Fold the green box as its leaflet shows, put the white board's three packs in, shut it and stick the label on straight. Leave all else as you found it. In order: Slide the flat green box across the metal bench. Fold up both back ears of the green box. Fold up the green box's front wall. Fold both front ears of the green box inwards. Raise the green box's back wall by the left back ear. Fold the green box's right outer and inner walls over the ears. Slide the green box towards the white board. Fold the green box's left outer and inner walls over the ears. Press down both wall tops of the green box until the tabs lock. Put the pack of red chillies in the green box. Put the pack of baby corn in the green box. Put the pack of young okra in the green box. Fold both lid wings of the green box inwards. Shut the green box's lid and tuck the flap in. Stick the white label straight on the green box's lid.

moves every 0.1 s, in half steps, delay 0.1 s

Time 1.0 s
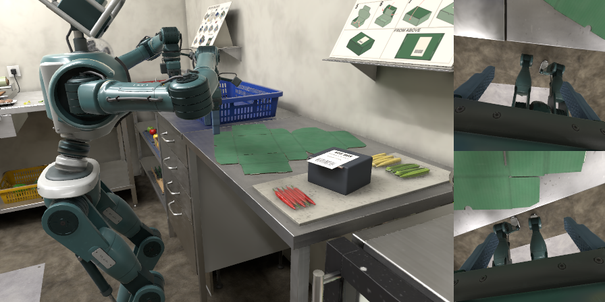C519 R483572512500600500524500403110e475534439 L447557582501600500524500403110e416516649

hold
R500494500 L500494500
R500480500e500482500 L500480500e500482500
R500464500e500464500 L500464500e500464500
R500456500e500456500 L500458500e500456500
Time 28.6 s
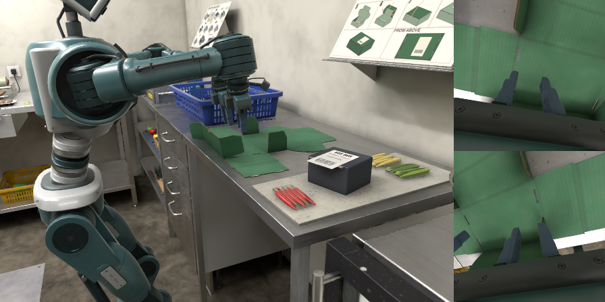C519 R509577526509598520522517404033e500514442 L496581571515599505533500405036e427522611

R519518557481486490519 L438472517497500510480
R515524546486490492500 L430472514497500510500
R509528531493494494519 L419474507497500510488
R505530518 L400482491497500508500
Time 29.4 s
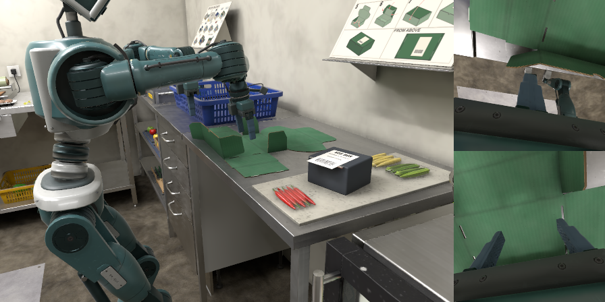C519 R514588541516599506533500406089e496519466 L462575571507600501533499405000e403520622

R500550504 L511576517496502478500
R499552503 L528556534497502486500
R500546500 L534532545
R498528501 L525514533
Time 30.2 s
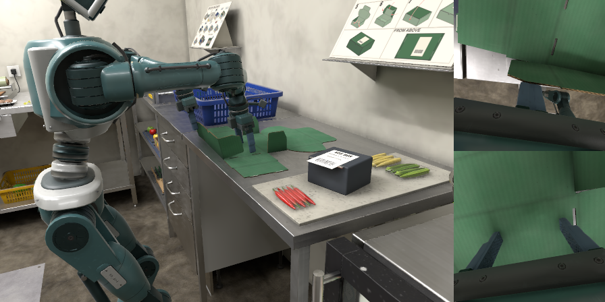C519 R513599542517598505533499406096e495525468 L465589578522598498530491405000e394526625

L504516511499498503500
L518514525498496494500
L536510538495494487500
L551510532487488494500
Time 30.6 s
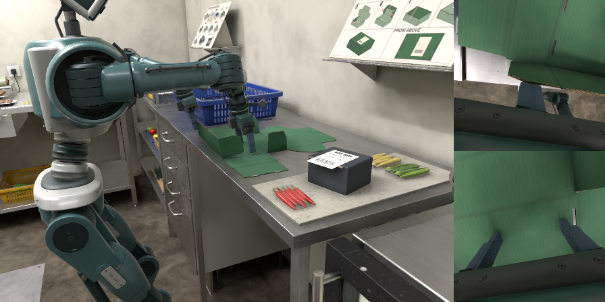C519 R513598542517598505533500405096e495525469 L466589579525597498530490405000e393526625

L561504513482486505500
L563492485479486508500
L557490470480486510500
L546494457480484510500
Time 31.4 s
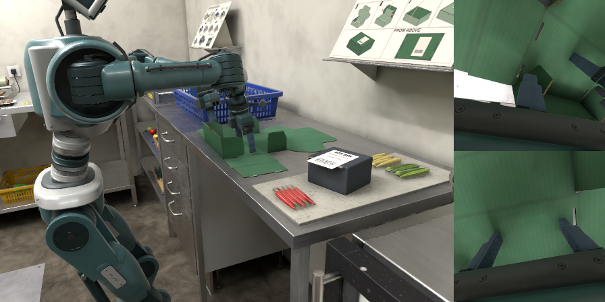C519 R513599542517598505533499405096e496525468 L484588571521595477550469420000e408528621

L475508450491494504500
L480510469
L493504492498498501500
L501504502
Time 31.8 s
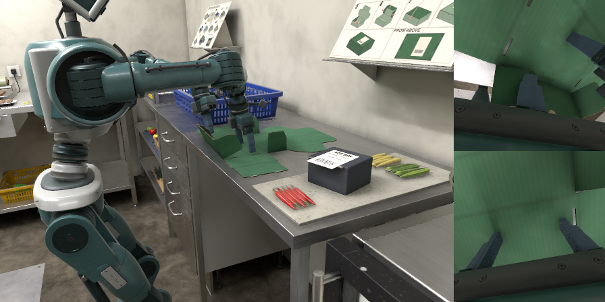C519 R513599542517598505533499405096e495524469 L480589560520593471556464425000e409529621

L505500507
L514480527504504499500
L520456548509508496500
L512430555513510495500
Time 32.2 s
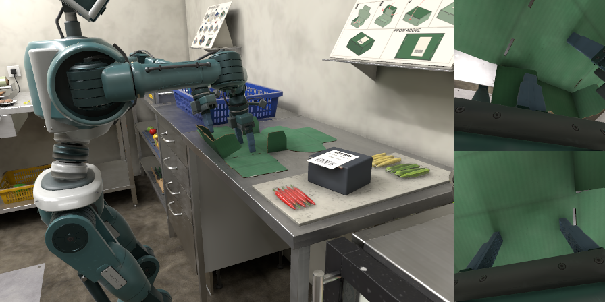C519 R513599542517598505533499405096e495524469 L481587562520594471555465424000e408528621

L492422546516512496500
L455446506518514502500
L423486465518514508500
L414512447517514511500
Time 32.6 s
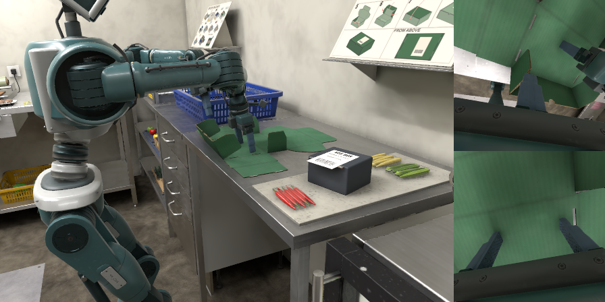C519 R513599542517598505533499405096e495524469 L477573570520596480548473416000e404522622

L424528452515512511500
L460552473509506507500e514510497
L497568493503502503500e514518497
L536550510
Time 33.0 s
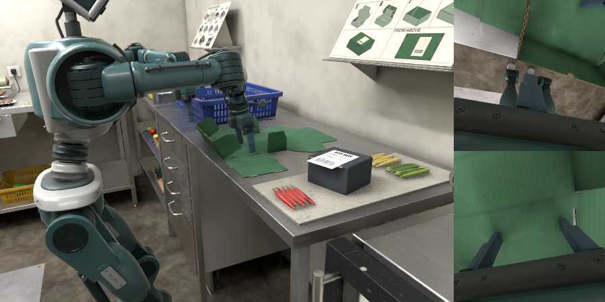C519 R513599542517598505533499405096e495524469 L462579560513599490542485411000e405522622

L561518520
L561500520
L544498515
L524496508
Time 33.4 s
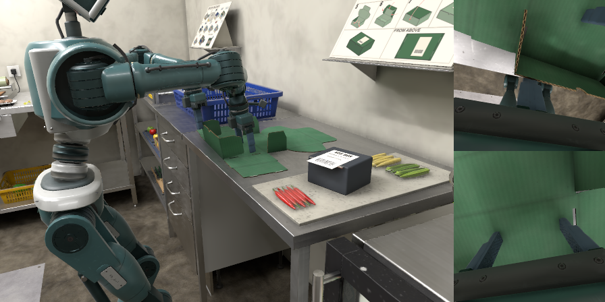C519 R513599542517598505533499405096e495524469 L472585563512599490542485411000e411524620

L508488503
L496460500
L492438501502502499512
L531448527513512501500
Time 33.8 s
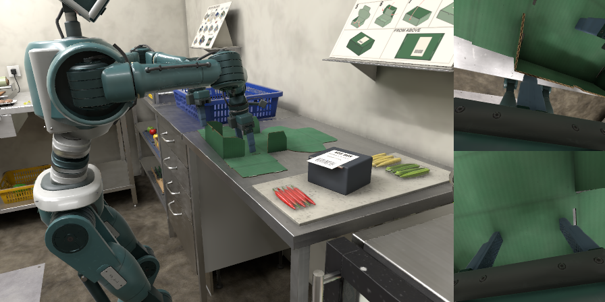C519 R514598542517598505532500405096e495524469 L473581564512599490542485410000e411523620

L581474555525520503520e552474474
L609492561523518504500e566480464
L614500557513510501510e561494464
L617508554507504497500e562502459
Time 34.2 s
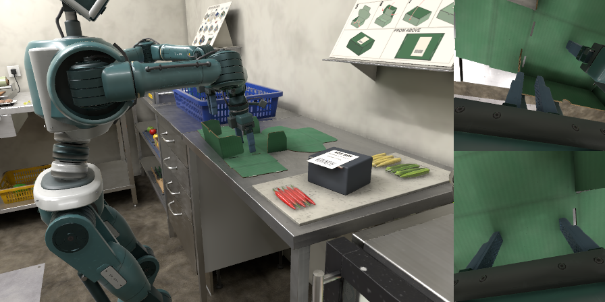C519 R514599542517598505532499405096e495524469 L486573572510599501532498405020e420517615

L621510553505502496507
L620512551503500497500
L612520547
L581548533500500496500
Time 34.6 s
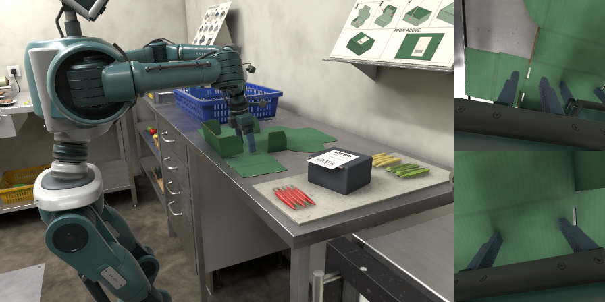C519 R514599542517598505532499405096e495524469 L511573584511599504530500405034e434519605

L548570518
L521556509
L508524503502500499497
hold
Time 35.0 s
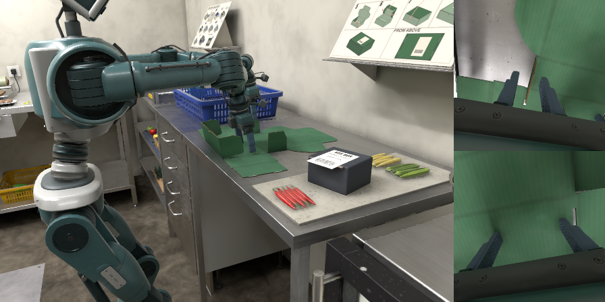C519 R514599542517598505532499405096e495524469 L522584588513599504530500405034e441525598

L503504501500500500500
hold
hold
hold
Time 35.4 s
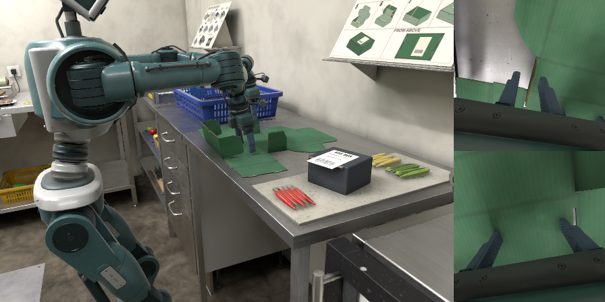C519 R514599542517598505532499405096e495524469 L522584588513599504530500405031e441525598

L509514496500502500496
L516524492
L514520491500502500496
hold
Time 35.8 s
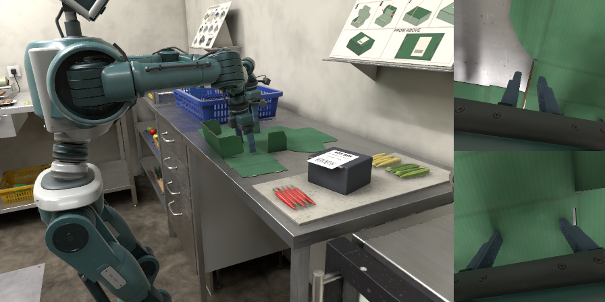C519 R514599542517598505532499405096e495524469 L524587587513599504529500404024e443526596

L503502501500500500496
hold
L503502503500500500496
hold
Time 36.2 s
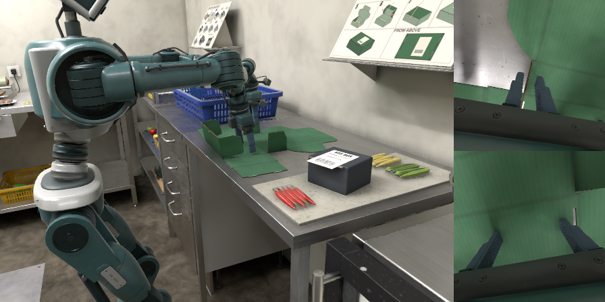C519 R514599542517598505532499405096e495524469 L524587587514599504529500404016e443527596

L501504502501500502496
hold
L503502501498500501497
hold
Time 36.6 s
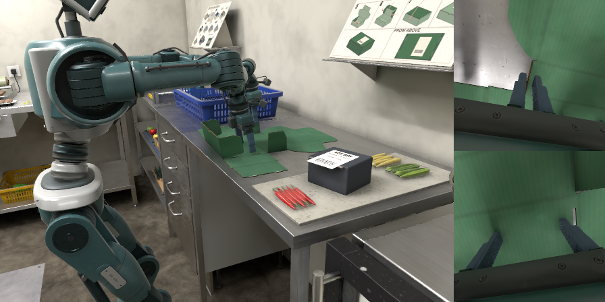C519 R514599542517598505532499405096e495524469 L524587587513599505529501404008e443527595

L503504501500500500497
hold
L501504504
hold
L496498500501500502497
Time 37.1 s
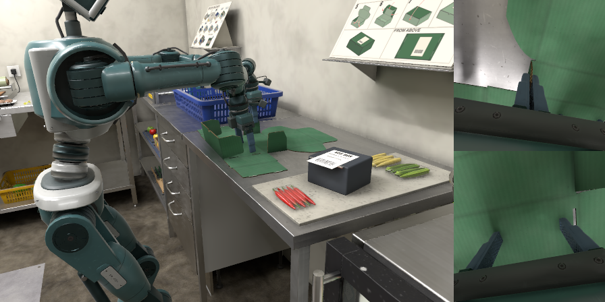C519 R514599542517598505532499405096e495524469 L524587586514599504529500404003e443527596

L487490494
L472482489502500499500
L460474485501500497506
L452476480500500494500
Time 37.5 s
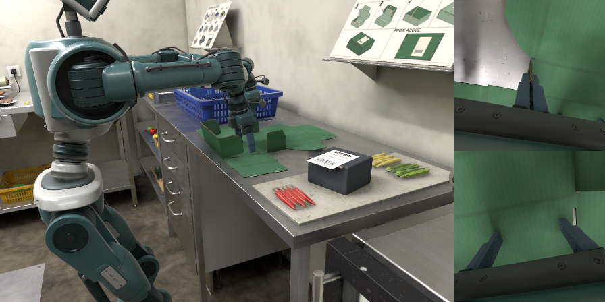C519 R513598543516599505534500406096e495524469 L522585586516599506530501405002e440525599

L447482478500502489500
L446494476501504487506
L444504476503506486500
L447518478503506486500
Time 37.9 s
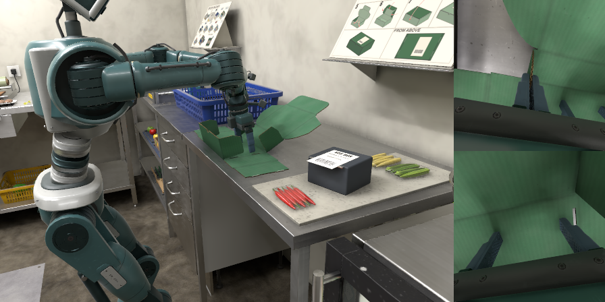C519 R513599543516599505534500406096e495524469 L512582583526596509532501405003e430523609

L449528479503504486500
L456536480503504490500
L465542481502504493500
L478550487500504494500
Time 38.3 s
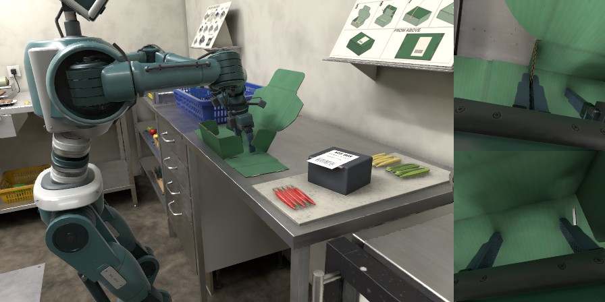C519 R513599543516598505534499406096e495524469 L502584580539591514531501405003e420523615

L490556491500504496500
L502558495500504496500
L507556497500504496500
L508540499
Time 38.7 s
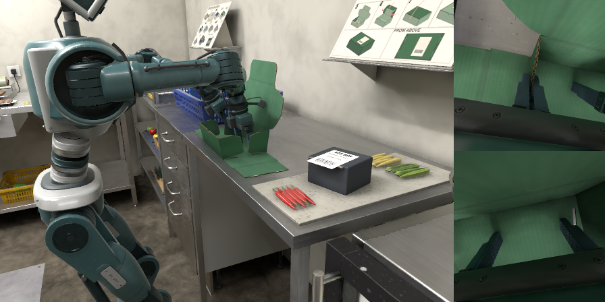C519 R513598542517598505533499406096e495524469 L499590579545588515531500405003e417527617

hold
hold
L506516500
R501516497 L506516500501502502490
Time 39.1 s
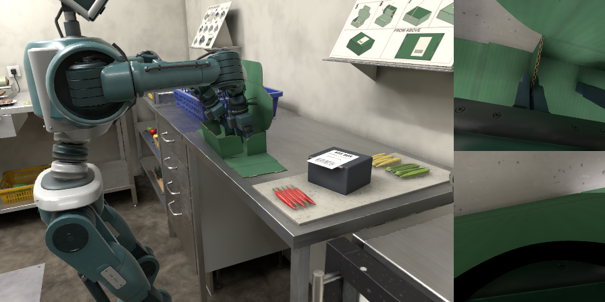C519 R513598542517598505532499405096e495524469 L499593579547587515530500405003e417529617

R499472498503500497500
R497420497505502490500
R497380499507502485500
R495378493506502487488
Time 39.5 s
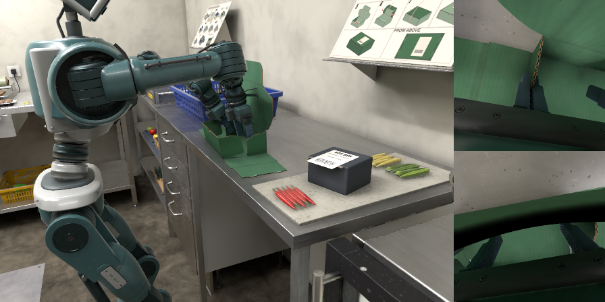C519 R513587542522597507531500405096e496519466 L500593579547587514530500405002e417529617

R500400478506502493500
R507426461507502497477
R512456448509500501500 L498516501494500502500
R513480444510498505480 L499516503487500501500
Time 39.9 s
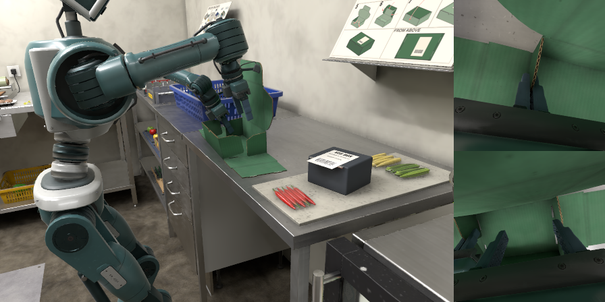C519 R513568536527595512530504405071e496506457 L500593579548587514530499405002e417529617

R515492443511498507500 L497516503482502498500
R515494443509498507480 L497518503482502498500e478502510
R515494443509498507500 L498518501484500497500
R515494443509498507480 L498518501484500497500
